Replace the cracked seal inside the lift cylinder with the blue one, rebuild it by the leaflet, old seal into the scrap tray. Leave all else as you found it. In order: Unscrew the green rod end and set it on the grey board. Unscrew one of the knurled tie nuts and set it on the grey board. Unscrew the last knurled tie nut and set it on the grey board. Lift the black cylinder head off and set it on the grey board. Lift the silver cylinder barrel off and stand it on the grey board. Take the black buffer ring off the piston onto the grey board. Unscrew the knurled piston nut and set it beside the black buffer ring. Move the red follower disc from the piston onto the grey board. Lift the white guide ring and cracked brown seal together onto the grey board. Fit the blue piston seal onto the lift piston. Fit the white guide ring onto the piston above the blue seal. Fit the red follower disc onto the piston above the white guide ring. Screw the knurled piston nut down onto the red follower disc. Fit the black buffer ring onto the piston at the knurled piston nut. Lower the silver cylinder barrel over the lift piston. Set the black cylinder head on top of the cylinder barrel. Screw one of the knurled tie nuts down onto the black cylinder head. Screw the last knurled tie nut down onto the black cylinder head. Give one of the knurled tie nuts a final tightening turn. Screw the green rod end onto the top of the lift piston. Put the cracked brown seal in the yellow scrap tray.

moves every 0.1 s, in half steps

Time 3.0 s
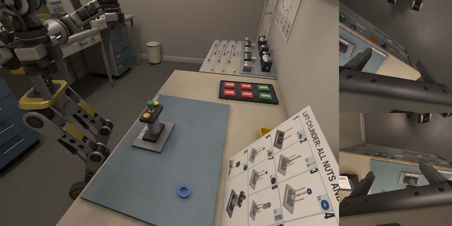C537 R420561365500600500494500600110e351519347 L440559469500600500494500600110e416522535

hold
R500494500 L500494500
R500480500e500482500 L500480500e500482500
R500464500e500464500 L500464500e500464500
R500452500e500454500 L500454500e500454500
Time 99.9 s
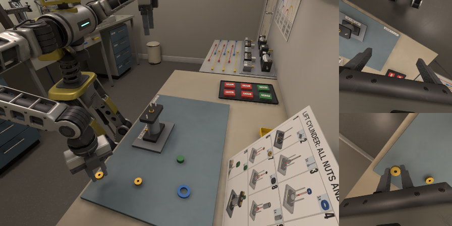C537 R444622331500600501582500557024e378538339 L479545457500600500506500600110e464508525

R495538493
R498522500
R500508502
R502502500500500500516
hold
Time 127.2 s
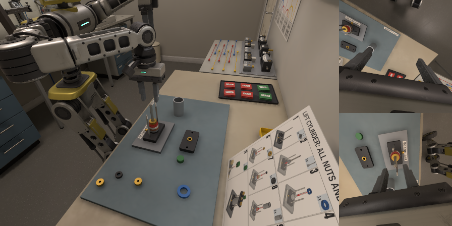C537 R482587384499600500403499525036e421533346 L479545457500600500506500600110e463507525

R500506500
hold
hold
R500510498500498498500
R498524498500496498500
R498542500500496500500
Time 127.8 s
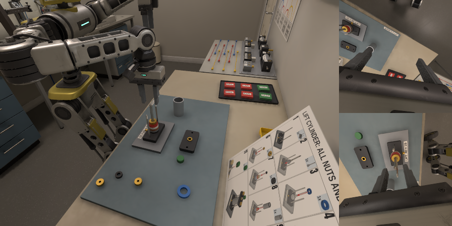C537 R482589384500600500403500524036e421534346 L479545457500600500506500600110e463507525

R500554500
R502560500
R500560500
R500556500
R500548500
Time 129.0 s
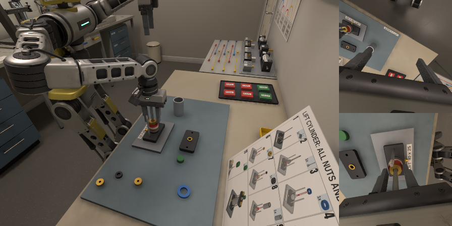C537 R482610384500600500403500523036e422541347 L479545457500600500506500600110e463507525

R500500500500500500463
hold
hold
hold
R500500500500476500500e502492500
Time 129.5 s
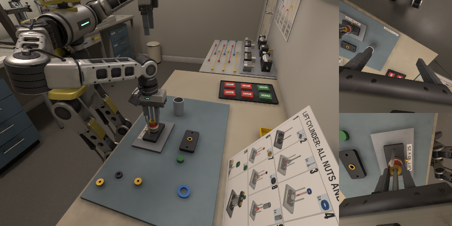C537 R482610384500600500403500523029e422541347 L479545457500600500506500600110e463507525

R500500500500430500500
R500500500500398500500
R500500500500388500500
R500500500500386500500
R500500500500386500500
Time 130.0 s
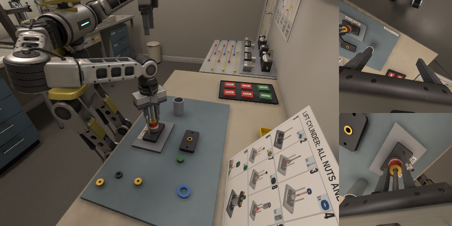C537 R482610384500600500419500442029e422540347 L479545457500600500506500600110e463507525

R500500500500386500500e502492500
R500500500500388500500
R500500500500388500500
R500500500500386500500
R500500500500386500500
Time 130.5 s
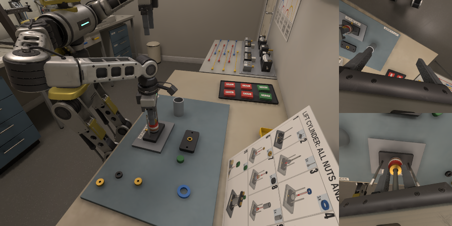C537 R482610384500600500510500400029e422539347 L479545457500600500506500600110e463507525

R500500500500386500500
R500500500500386500500
R500500500500386500500e502492500
R500500498500386500500
R500500498500386500500
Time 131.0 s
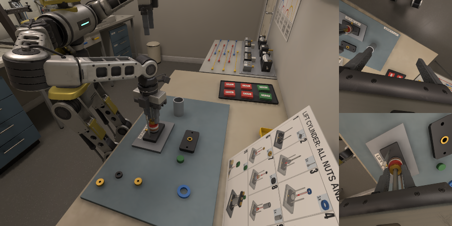C537 R482610384500600500591500459029e422539347 L479545457500600500506500600110e463507525

R500500498500388500500
R500500500500388500500
R500500500500386500500
R500500500500386500500e502494500
R500500500500386500500
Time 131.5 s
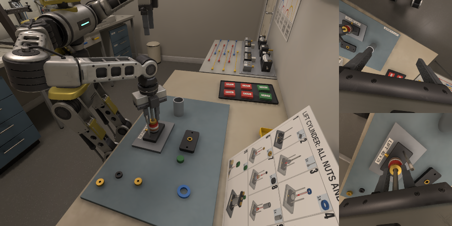C537 R482610384500600500581500558029e422539347 L479545457500600500506500600110e463507525

R500500500500386500500
R500500500500386500500
R500500500500386500500
R500500500500412500500
R500500500500456500500
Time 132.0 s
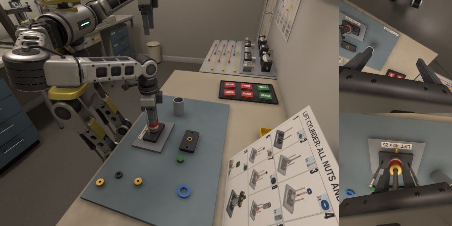C537 R482610384500600500497500600029e422539347 L479545457500600500506500600110e463507525

hold
hold
R500500500500500500510
R500500500500500500508
hold
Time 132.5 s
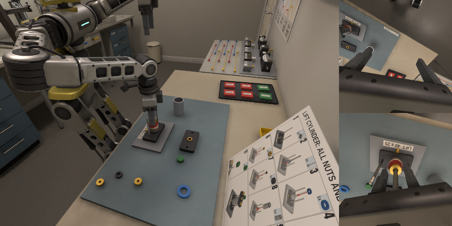C537 R482610384500600500492500600036e422539347 L479545457500600500506500600110e463507525

hold
R500500500500508500500
R500500500500546500500e502494500
R500500500500588500500
R500500500500608500500
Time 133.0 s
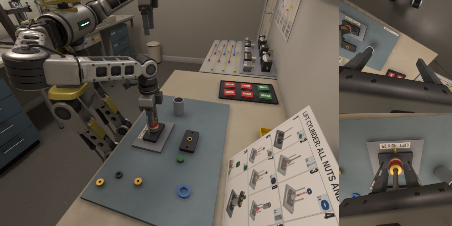C537 R482610384500600500524500597037e422538347 L479545457500600500506500600110e463507525

R500500500500612500500
R500500500500614500500
R500502500500614500500e502494500
R500500500500612500500
R500500500500612500500
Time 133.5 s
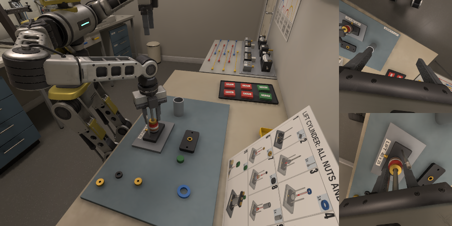C537 R482610384500600500596500528037e423538347 L479545457500600500506500600110e463507525

R500502500500614500500
R500500500500614500500
R500500500500612500500
R500500500500612500500
R500500500500612500500e502494500
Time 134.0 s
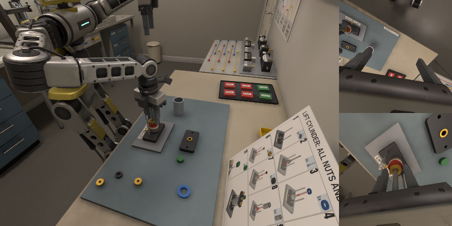C537 R482610384500600500573500431037e422540347 L479545457500600500506500600110e463507525

R500500500500612500500
R500500500500612500500
R498502500500614500500
R500500500500614500500
R500500500500612500500
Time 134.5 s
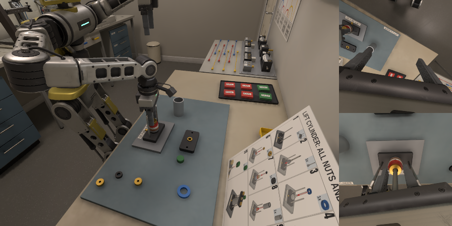C537 R482610384500600500487500401037e422540347 L479545457500600500506500600110e463507525

R500500500500612500500
R500500500500614500500e502494500
R500500500500614500500
R502500500500612500500
R500500500500612502500
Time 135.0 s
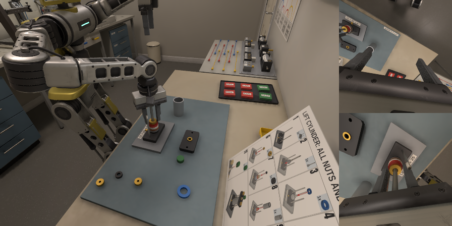C537 R482610384500600500404501470037e422540347 L479545457500600500506500600110e463507525

R500500500500606502500
R500502500500570500500
R500500500500530500463
hold
hold
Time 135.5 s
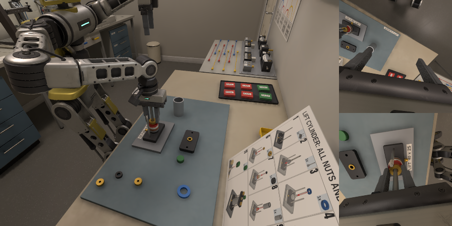C537 R482610384500600500403500523028e422540347 L479545457500600500506500600110e463507525

hold
R500500500500492500500
R500500500500454500500
R500500500500412500500
R500500500500390500500e502492500
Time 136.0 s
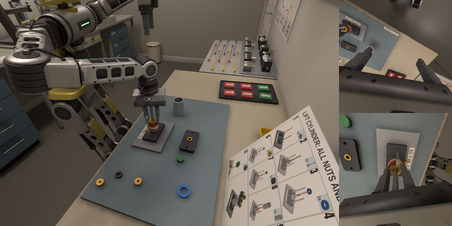C537 R482610384500600500400500490028e422541347 L479545457500600500506500600110e463507525

R500500500500386500500
R500500500500386500500
R500500500500386500500
R500500500500386500500
R500500500500388500500
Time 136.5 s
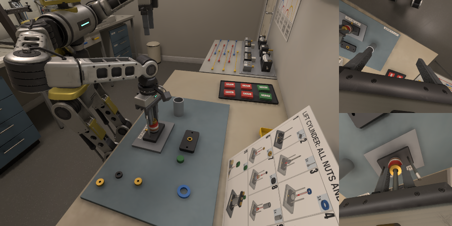C537 R482610384500600500459500409028e422540347 L479545457500600500506500600110e463507525

R500500500500388500500
R500500500502386500500e496492497
R500500500502386500500
R500500500500386500500
R500500500500386500500
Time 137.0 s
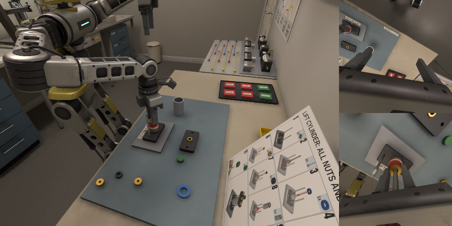C537 R482610384500600500549500413028e422539347 L479545457500600500506500600110e463507525

R500500500500386500500
R500500500500388500500
R500500500500388500500e502492500
R500500500500386500500
R500500500500386500500
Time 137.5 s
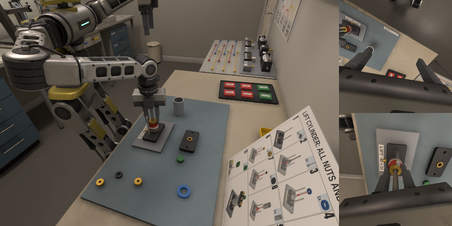C537 R482610384500600500600500509028e422539347 L479545457500600500506500600110e463507525

R500500500500386500500
R500500500500386500500
R500500500500386500500
R500500500500386500500e502494500
R500500500500386500500
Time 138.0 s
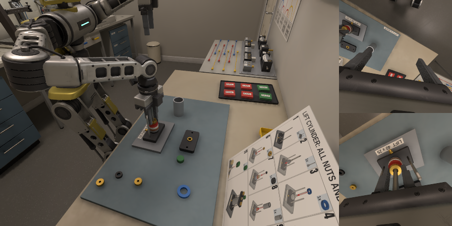C537 R482610384500600500541499591028e422539347 L479545457500600500506500600110e463507525

R500500500500394500500
R500500500500434500500
R500500500500476500500
hold
hold
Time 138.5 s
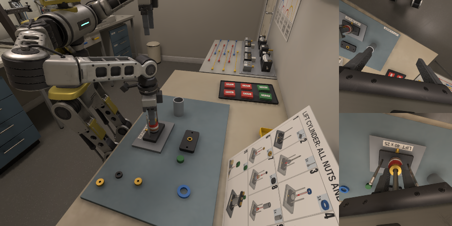C537 R482610384500600501492499600028e422538347 L479545457500600500506500600110e463507525

R500500500500500500510
R500500500500500500509
hold
hold
R500500500500508500500
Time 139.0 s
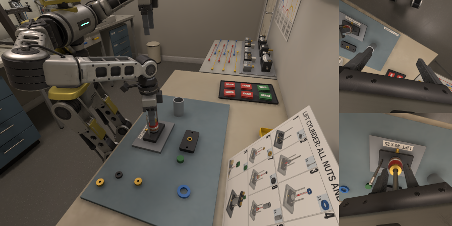C537 R482610384500600501492499600037e422538347 L479545457500600500506500600110e463507525

R500500500500546500500
R500500500500588500500
R500500500500608502500
R500500500500612502500e502496500
R500500500500612500500
